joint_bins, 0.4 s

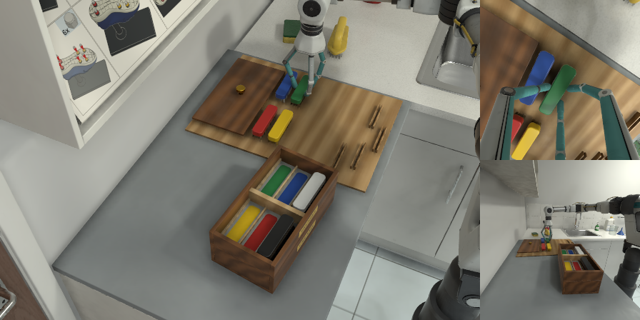R joints 73 80 -78 80 -93 84 8, 475 -552 40, 0 -1 -100, -99 14 0, 36, tips 0 -29 199, 18 12 199, -19 13 199. Torso joints 418. Base. Camera 301 682 1087, 20 -64 -74, -96 -29 0

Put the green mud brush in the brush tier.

138 130 136 135 127 145 133 31 128 128 128 129 127 128 128 128 128 128 128 128 128
